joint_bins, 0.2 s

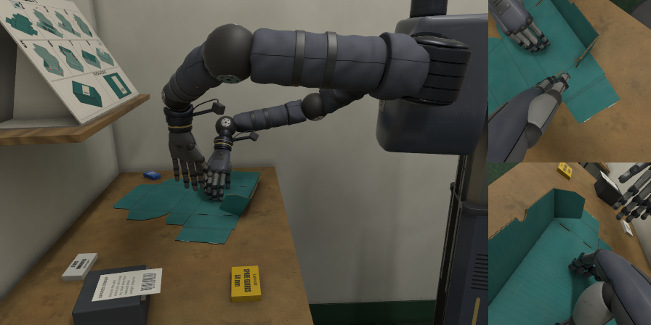R joints 55 27 -61 58 95 -70 -77, 584 -138 16, 1 2 -100, -5 100 2, 90, tips 15 -6 124, 21 99 125, 4 99 125, -12 100 122, -28 98 106. L joints 99 18 -117 71 107 -70 -35, 576 136 147, -7 59 -80, -10 80 60, 29, tips 55 -104 74, 27 -144 97, 4 -153 102, -18 -145 97, -40 -123 84. Torso joints 724. Base. Camera 174 928 487, 29 -91 -31, -96 -29 -4

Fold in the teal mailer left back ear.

128 128 128 128 128 128 128 198 128 128 128 128 128 128 128 128 128 128 128 128 128 128 128 117 123 126 100 124 124 109 78 128 128 128 128 128 128 128 128 128 128 128 128 128 128 128 128 128 128 128
